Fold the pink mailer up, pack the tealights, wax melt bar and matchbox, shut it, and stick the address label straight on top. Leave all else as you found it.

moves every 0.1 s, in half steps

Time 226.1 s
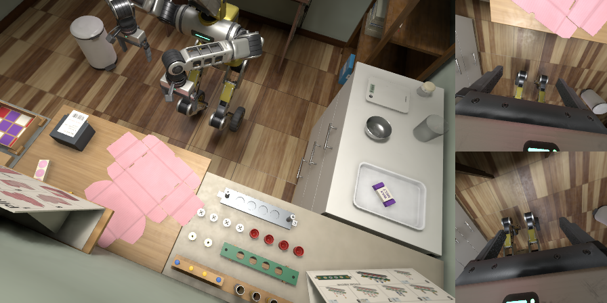C565 R417712457500600500409500541110e382670519 L468709396500600500409500541110e530666430

hold
R500496500 L500496500
R500488500e500486500 L500486500e500486500
R500474500e500472500 L500474500e500472500
R500462500e500462500 L500462500e500462500
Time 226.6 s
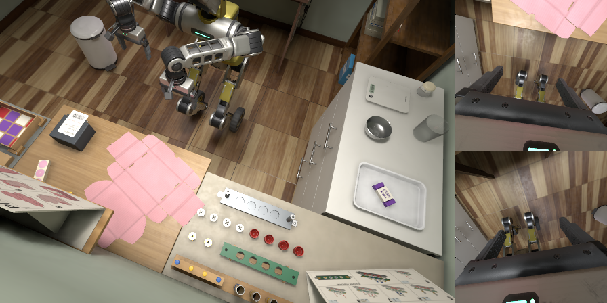C565 R417707457500600500409500541110e382667519 L468705396500600500409500541110e530664431

R500452500e501458498 L500452500e497458501
R500448500e503454499 L500448500e497456501
R500450500e503456499 L499452502e499456502
R500458500e500460500 L500460500e500458500
R500462500e500460500 L500462500e500460500
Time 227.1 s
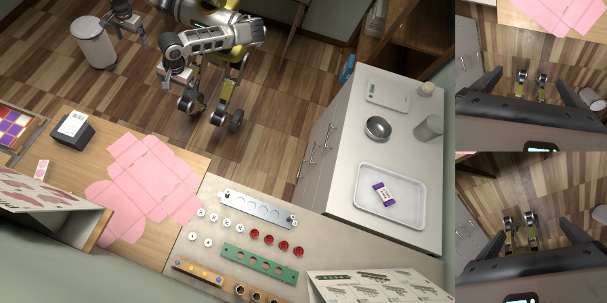C565 R417695457500600500409500541110e383656519 L468692396500600500409500541110e530652431

R500462500e500460500 L500460500e500460500
R500458500e500460500 L500458500e500460500
R500460500e500460500 L500460500e501460498
R500460500e500460500 L500460500e500460500
R500462500e500460500 L500462500e500460500
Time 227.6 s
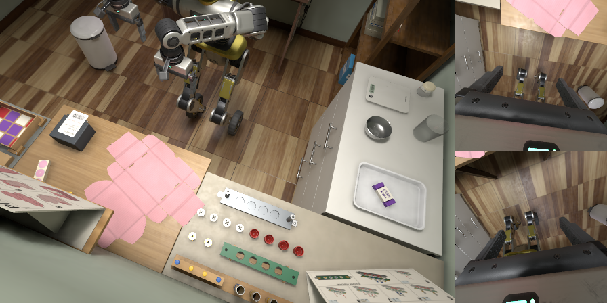C565 R417684457500600500409500541110e383645519 L468681396500600500409500541110e530641431

R500460500e500460500 L500460500e500460500
R500460500e500460500 L500460500e500460500
R500460500e500460500 L500462500e500460500
R500466500e498462499 L500466500e501460498
R500476500e497464501 L500474500e505462496
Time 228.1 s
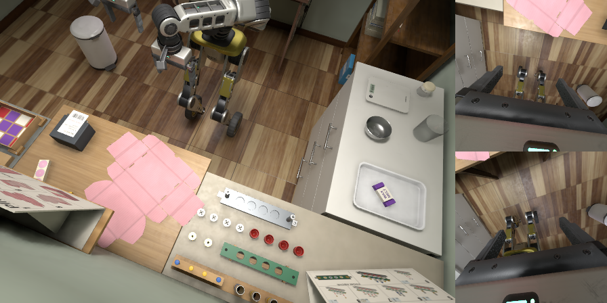C565 R417674457500600500409500541110e382634519 L468671396500600500409500541110e530631431

R500488500
R500498500
hold
hold
hold
L500498500
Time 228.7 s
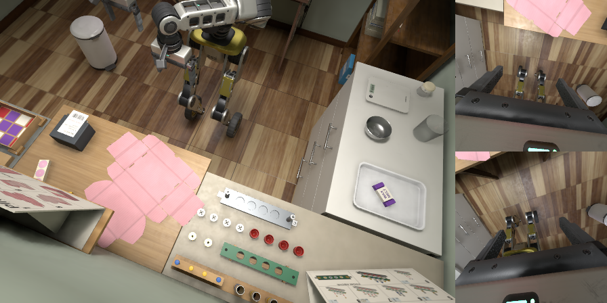C565 R417673457500600500409500541110e382632519 L468671396500600500409500541110e530628430

B501500504
B503500512
B507500522
L501500498 B510500532
B512501541
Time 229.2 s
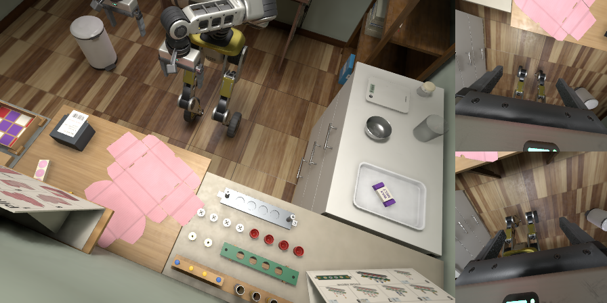C565 R420673449500600500406500534110e381632510 L476671391500600500406500534110e534628430

R501500498 L503500499 B514501550
B517501558
B519501565
R501500498 B521501570
B522501575
